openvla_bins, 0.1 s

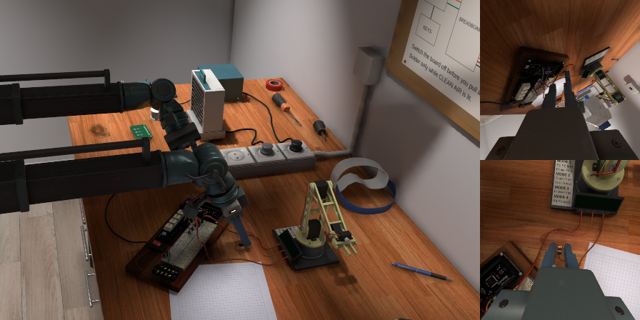R 10 179 1295, 31 72 62, 33 53 -78, 16. L -87 49 1349, 45 88 -16, 89 -44 7, 14. Camera 1619, 9 -84 -54

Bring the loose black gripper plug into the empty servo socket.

128 129 129 127 126 131 51 128 128 128 128 128 128 45
